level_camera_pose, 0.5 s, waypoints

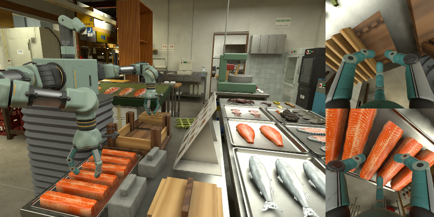R -245 368 611, 0 100 1, -24 1 -97, 70, tips 0 -44 147, 37 21 147, -37 21 147. L -73 325 1224, 0 100 -2, -21 -2 -98, 26, tips 0 21 147, 18 -10 146, -18 -11 147. Base. Camera 427, 0 24 97, 100 -1 0
R439592403500600501476501403070t500500500i500500500m500500500 L482581556500600498479498402026t500500500i500500500m500500500 B500500500

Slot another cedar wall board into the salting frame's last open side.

R439592403500600500476500403070 L484586572500600500476500403025m501501500
